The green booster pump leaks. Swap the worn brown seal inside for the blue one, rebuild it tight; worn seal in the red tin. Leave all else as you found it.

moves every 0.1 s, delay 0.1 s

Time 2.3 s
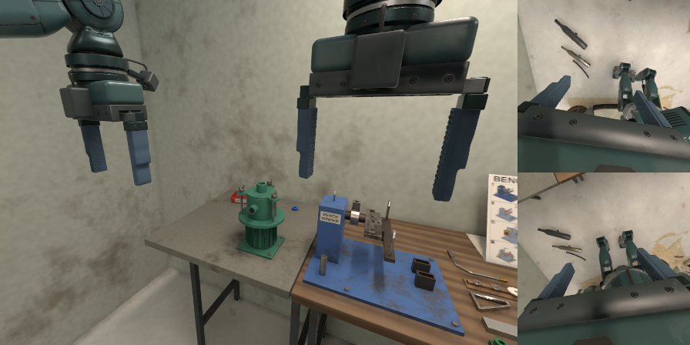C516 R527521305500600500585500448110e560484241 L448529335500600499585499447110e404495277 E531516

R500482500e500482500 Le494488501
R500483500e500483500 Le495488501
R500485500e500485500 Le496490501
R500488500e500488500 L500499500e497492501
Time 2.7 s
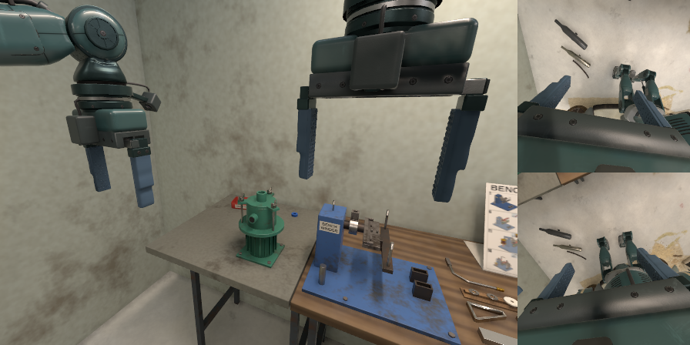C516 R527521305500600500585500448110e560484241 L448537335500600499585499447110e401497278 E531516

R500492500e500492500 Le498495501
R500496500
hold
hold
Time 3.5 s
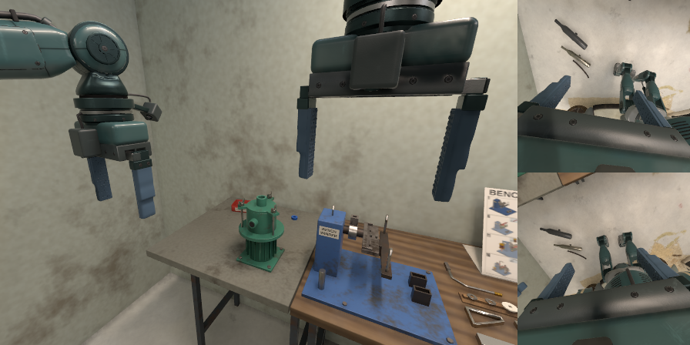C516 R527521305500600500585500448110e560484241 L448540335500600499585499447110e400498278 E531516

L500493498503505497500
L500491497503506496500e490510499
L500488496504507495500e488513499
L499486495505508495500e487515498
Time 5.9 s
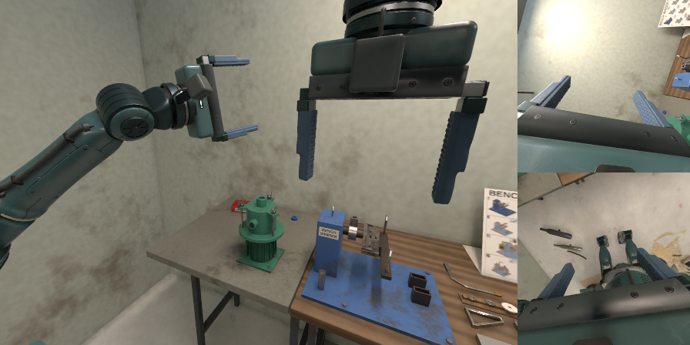C516 R527522305500600500585500448110e560484241 L500497369578484560514599507110e399551317 E531516

L528509493513514493500e503501502
Re500501500 L528512486514516494500e503500503
L526513479518517497500
L523504471532513501500
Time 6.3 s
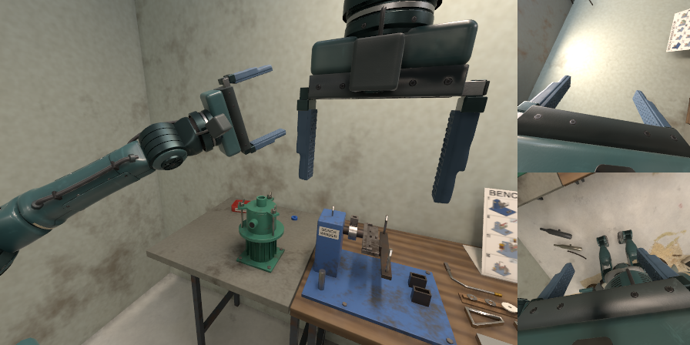C516 R527521305500600500585500448110e560484241 L512501365586467537526594523110e400551318 E531516

L522493464550507504500
L521492460561503506500e514488511
L520501458565503507500e512483509
L518514459564504508500e512483508
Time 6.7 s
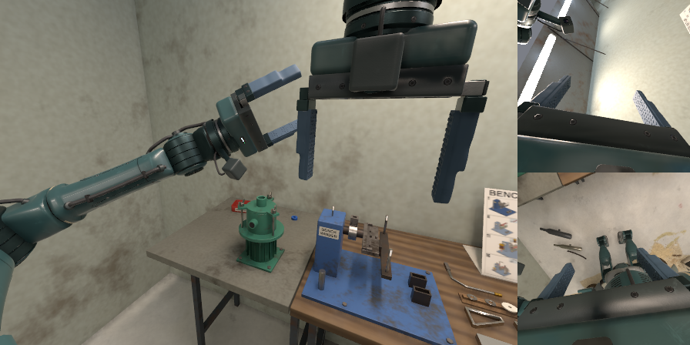C516 R527521305500600500585500448110e560484241 L521500349592460498526555580110e404548322 E531516

L516526463561506509500e512483507
L513536468558509510500e512481506
L508543472555512512500e513478505
L502549477551515514500e511478503
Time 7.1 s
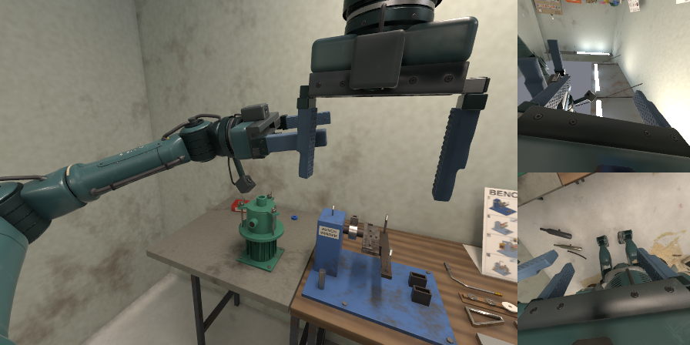C516 R527521305500600500585500448110e560484241 L527512334593491463534476591110e409540325 E531516

L495552484548516516500e511479502
L488551494544517518500e510478500
L482548504541517520500e510478499
L476544512537516521500e509479498
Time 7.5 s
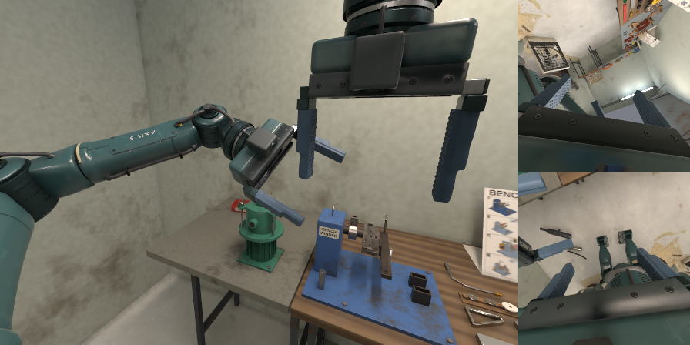C516 R527521305500600500585500448110e560484241 L524533329577543453563438546110e414531326 E531516

L471537518532515521500e507480496
L467529522529513522500e507479495
L466521524525512522500e506481495
L466515524521510521500e505483495
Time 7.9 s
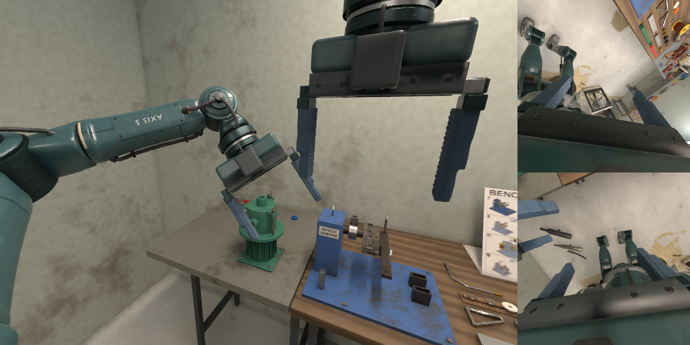C516 R527521305500600500585500448110e560484241 L511548337548582469587450502110e417523325 E531516

L466509524518508519500e504485494
L467504522516507518500e503487494
L470500519513505517500e503488494
L473498516510504515500e503489495
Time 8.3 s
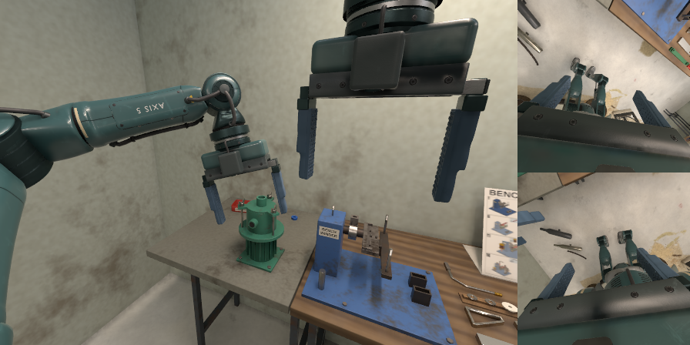C516 R527521305500600500585500448110e560484241 L497551347520597488596478481110e419516322 E531516

L477496513508503512500e502491495
L482496510506502510500
L487496507505501508500
L491497504503501505500
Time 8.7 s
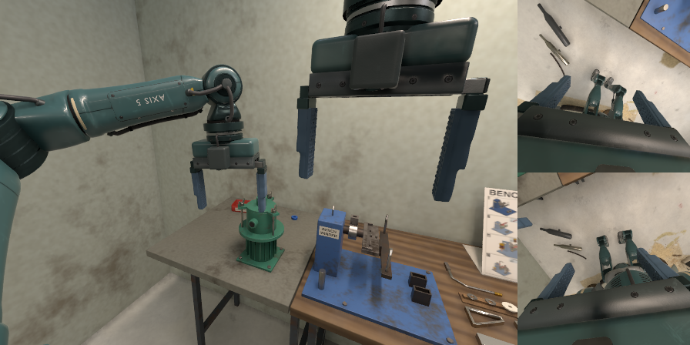C516 R527521305500600500585500448110e560484241 L487549352503600498597497476110e420512320 E531516

L495499502
hold
hold
L501500500
hold
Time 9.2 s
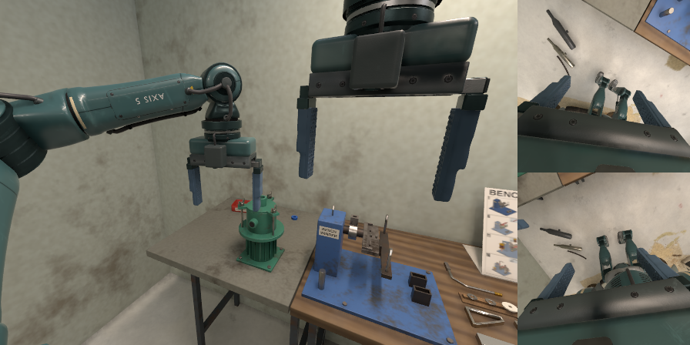C516 R527521305500600500585500448110e560484241 L486549353500600500597500475110e420512320 E531516

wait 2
R500502500
R500505500e499504499 L500499500e501501499
R500509500e499509499 Le503504498
R500512500e499513500 Le504507498
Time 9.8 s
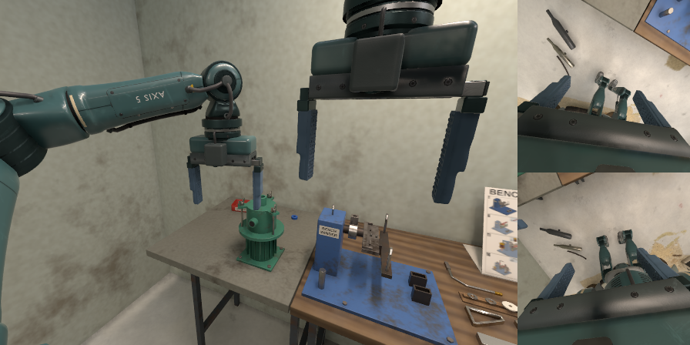C516 R527521305500600500585500448110e560483241 L486548353500600500597500475110e420511320 E531516

R500514500e499515500 Le504509498
R500516500e499517500 Le505510498
R500518500e500519500 Le506511497
R500520500e500520500 Le506512497
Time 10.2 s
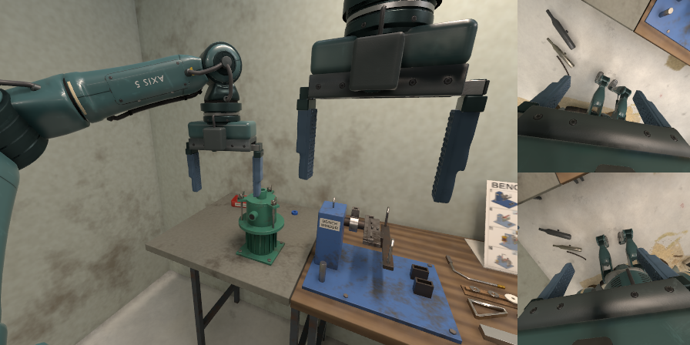C516 R527521305500600500585500448110e560483240 L486541353500600500597500475110e422508319 E531516

R500520500e500521500 Le507513497
R500520500e500521500 Le507513497
R500520500e500520500 Le507512497
R500518500e500518500 L500500500e507511497
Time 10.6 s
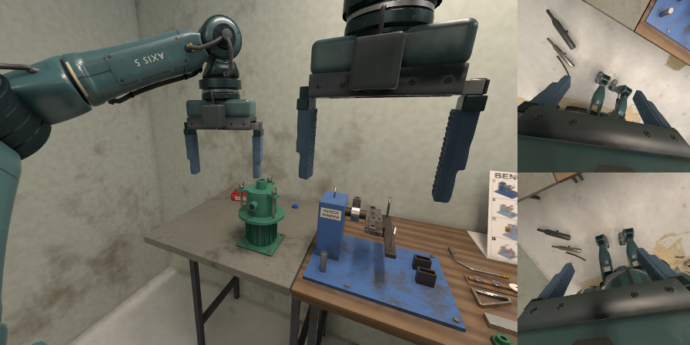C516 R527521305500600500585500448110e560483240 L486532353500600500597500475110e425504318 E531516

R500516500e500516500 Le506510498
R500514500e500514500 Le505509498
R500510500e500511500 L500501500e504507498
R500507500e500508500 Le503505499
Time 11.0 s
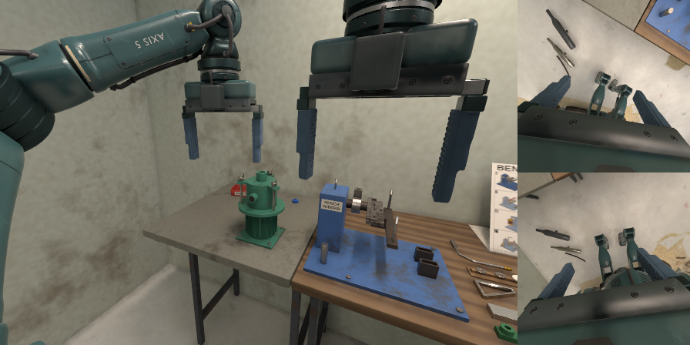C516 R527521305500600500585500448110e560483240 L486525353500600500597500475110e427502317 E531516

hold
hold
hold
R500501500
hold
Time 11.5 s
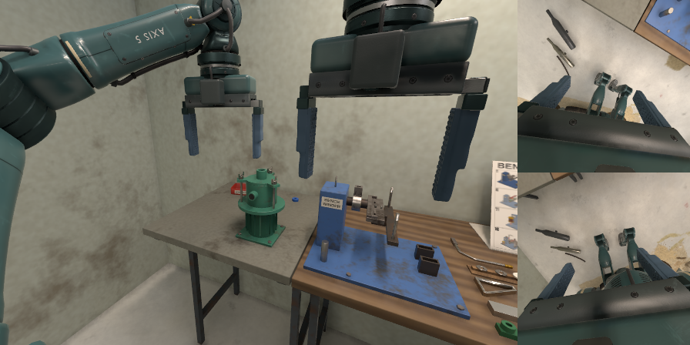C516 R527521305500600500585500448110e560484241 L486524353500600500597500475110e428502317 E531516

hold
B502501500
B506504500
B512509500
L499501501 B518514500
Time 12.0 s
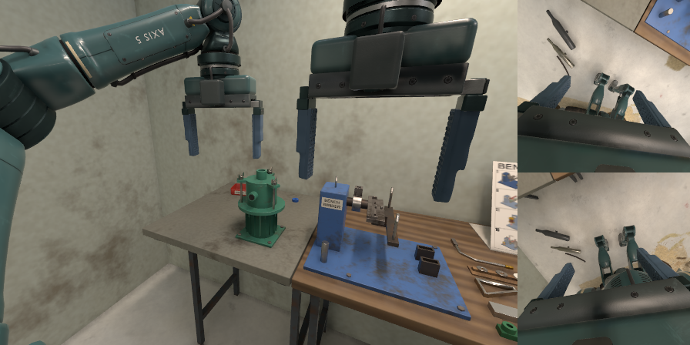C516 R527521305500600500585500448110e560484241 L486524353500600500597500475110e428502317 E531516

B523518500
B528521500
B533524500
B538527499
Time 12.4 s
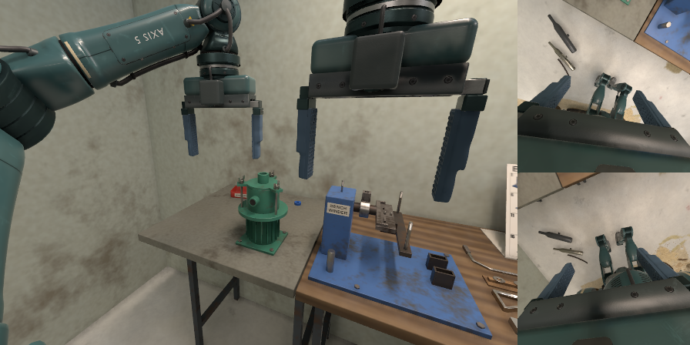C516 R527521305500600500585500448110e560484241 L486524353500600500597500475110e428502317 E531516

B541530499
B544533500
B547535500
L500500500 B550537500
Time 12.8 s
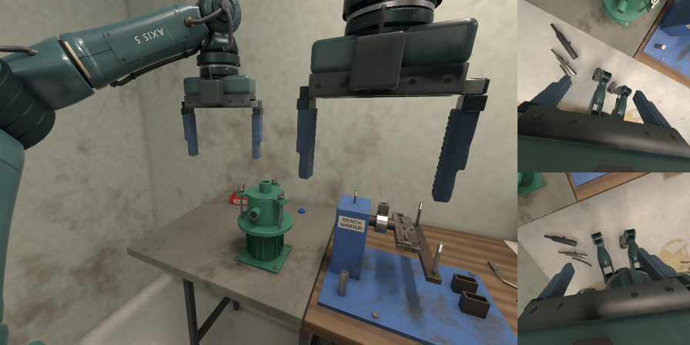C516 R527521305500600500585500448110e560484241 L486524353500600500597500475110e428502317 E531516

B551538499
B552538499
B553539500
B551538500
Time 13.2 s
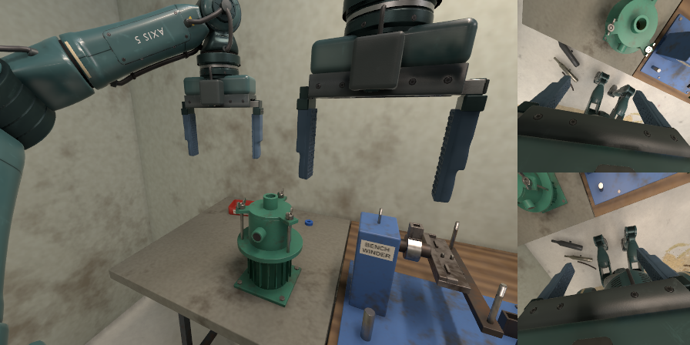C516 R527521305500600500585500448110e560484241 L486524353500600500597500475110e428502317 E531516

B551538500
B550537499
B548535499
B545533500
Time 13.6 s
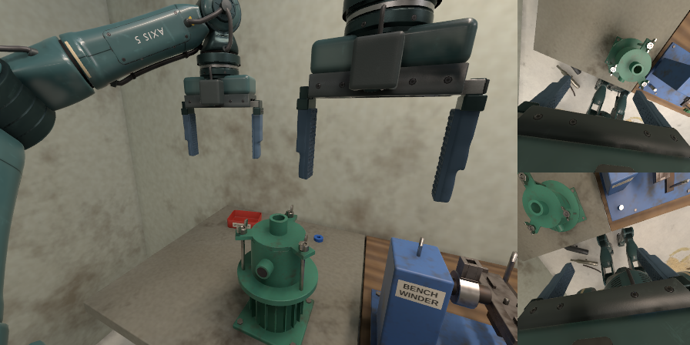C516 R527521305500600500585500448110e560484240 L486524353500600500597500475110e428502316 E531516

B542531500
B538528500
B533525500
B528521500
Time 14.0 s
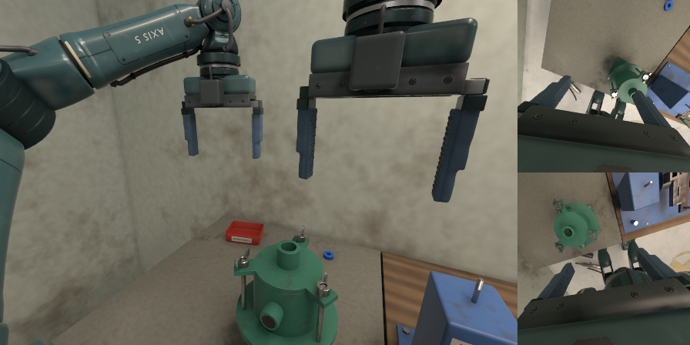C516 R527521305500600500585500448110e560484240 L486524353500600500597500475110e428502316 E531516

B524518499
B519514499
B513510500
B507505500
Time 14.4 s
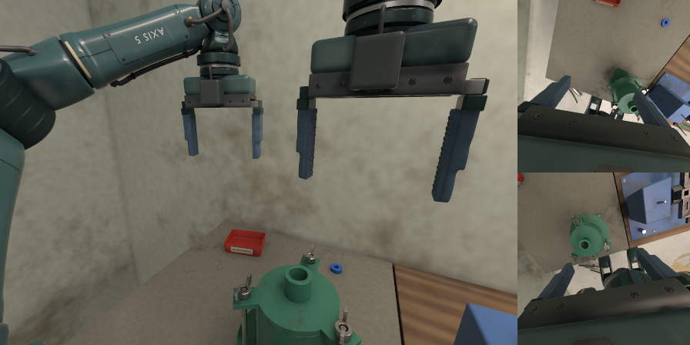C516 R527521305500600500585500448110e560484240 L486524353500600500597500475110e428502316 E531516

hold
hold
hold
hold
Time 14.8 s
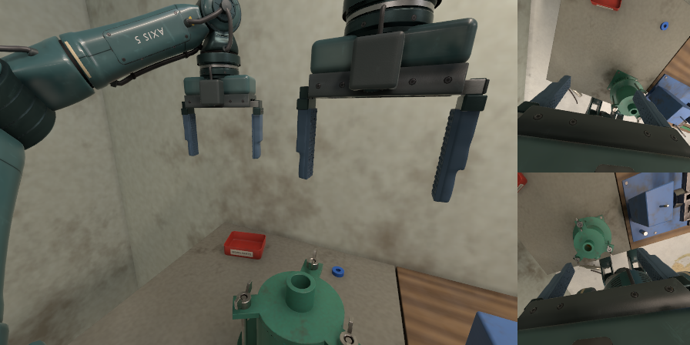C516 R527521305500600500585500448110e560484241 L486524353500600500597500475110e428502317 E531516

hold
hold
E500501
E492514
E478538
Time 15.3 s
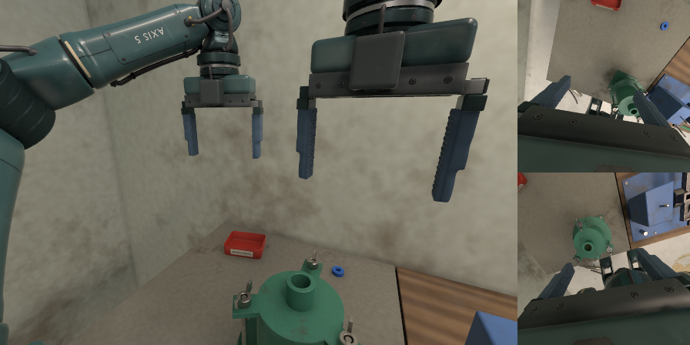C517 R527521305500600500585500448110e560484241 L486524353500600500597500476110e428502316 E531517

E465562
E460570
E469555
hold
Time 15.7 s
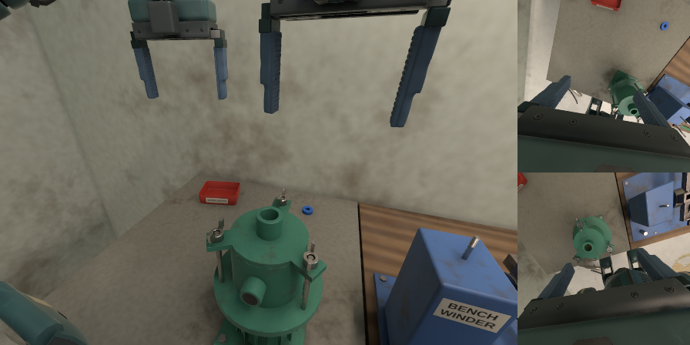C530 R517516308500600500592500460110e558479249 L469519350500600500599500489110e417497306 E524530

hold
hold
hold
hold
hold
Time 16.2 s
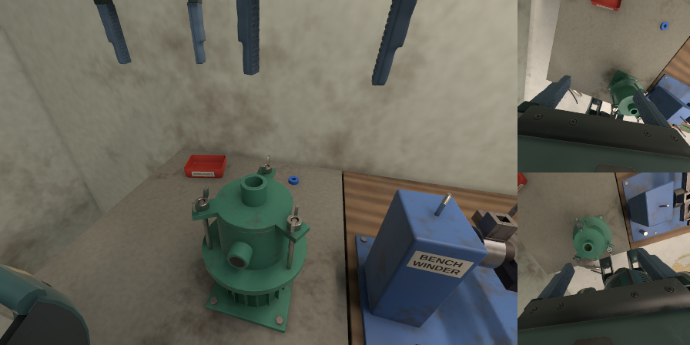C534 R513515309500600500593500464110e557477251 L464518349500600500600500493110e414495303 E521534

R513500499 L506504488500496500481
R528500497 L512509475500491500460
R542500496 L518514463500486500460
R549500496e534498485 L521517456500483500460e490496487
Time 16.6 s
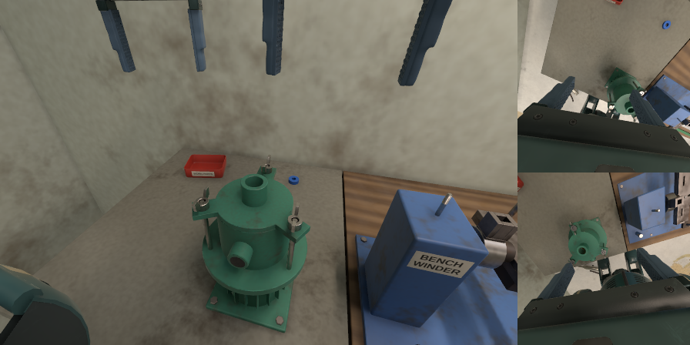C534 R521515308500600500593500464110e562477250 L467520342500600500600500502092e412495301 E521534

R552500496e533499484 L522519453500482500460
R553499495e534501484 L523521452499482500463e495499494
R553500495e533504485 L522524454499482500500e497505503
R553501496e531505486 L520528458499482499500e499505505
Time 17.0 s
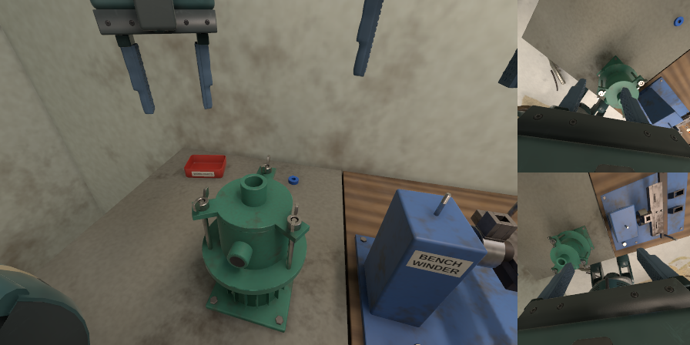C534 R543515306500600500593500464110e577477244 L477529322499600500596500528056e408494297 E521534

R552500495 L515527468499485499500e500504504
R553500494e534513491 L510524479499489500500e501506508
R553500495e534515493 L505515490500494500500e501506508
R551501496e527513492
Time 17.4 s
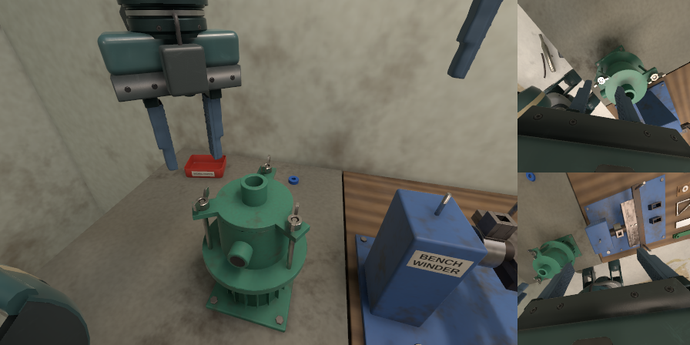C534 R566515304500600500593500464110e591480238 L482539310499600500589500546042e409496299 E521534

R543500496e518509492
R533500496
R518500498
R506500500
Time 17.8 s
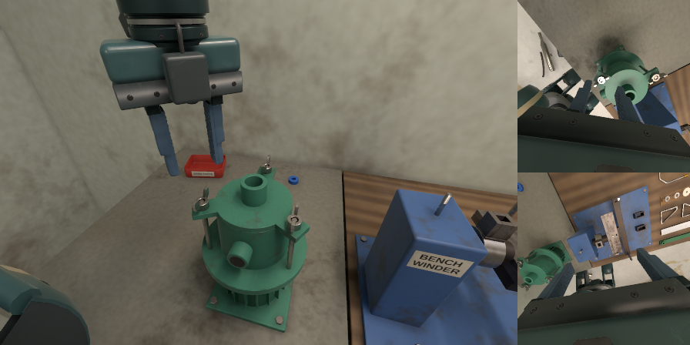C534 R582515302500600500593500464110e600485235 L482540309500600501588500547042e408497300 E521534

hold
R499500500
L500500499
L500502491
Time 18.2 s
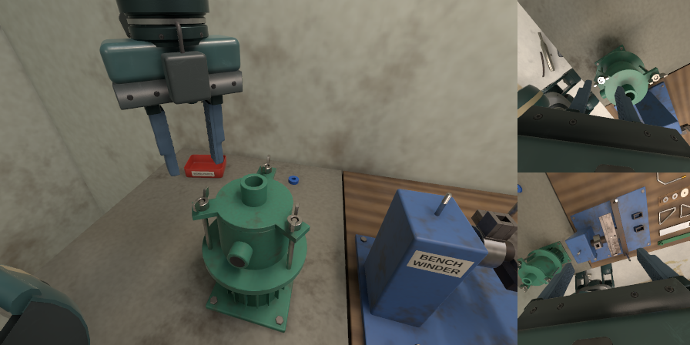C534 R583515303500600500593500464110e601485235 L482540309500600500588500547042e408497300 E521534

L500505484
L500515486
L500524493
L500527499e498506504
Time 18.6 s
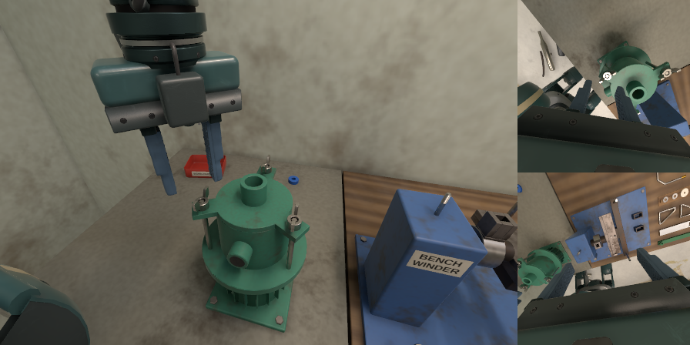C534 R583515303500600500593500464110e601485235 L482544304500600501588500547042e408497300 E521534

L500524500e498504503
L500516500
L499509501
L493504511500499500500
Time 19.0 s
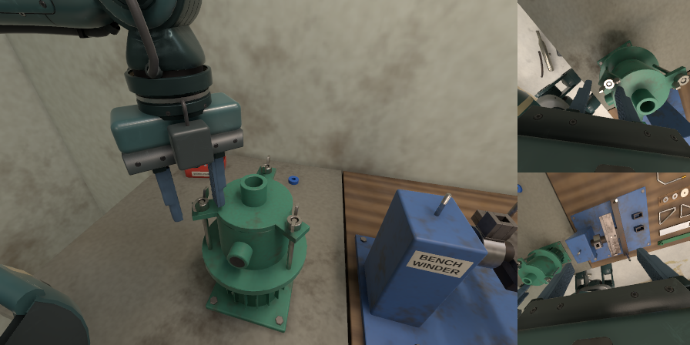C534 R583515303500600500593500464110e601485235 L482553304500600500588500547042e407499302 E521534

L485501519500497500500
L479500514499497500500
L477500501500497500500
L482500486500497500500
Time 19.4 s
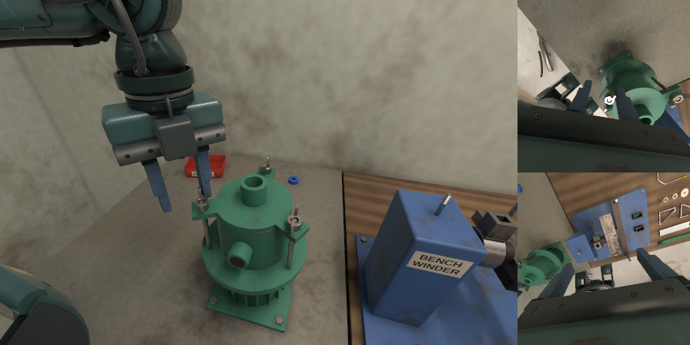C535 R583515303500600500593500464110e601485234 L476554309500600500587500550042e402505301 E521534

L491499476500497500500e491507496
L504499473500497501500
L516500477500497501500
L524500487500498500500
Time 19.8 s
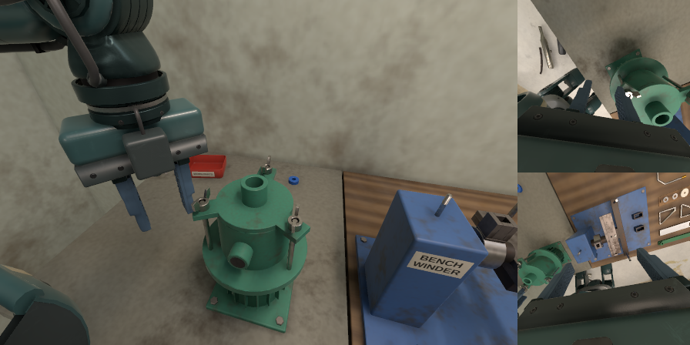C535 R583515303500600500593500464110e601485234 L474554300500600500584500554042e398507299 E521534

L525500501499498500500
L516500516499497499500
L506500525500497499500e504501504
L492499526500497499500
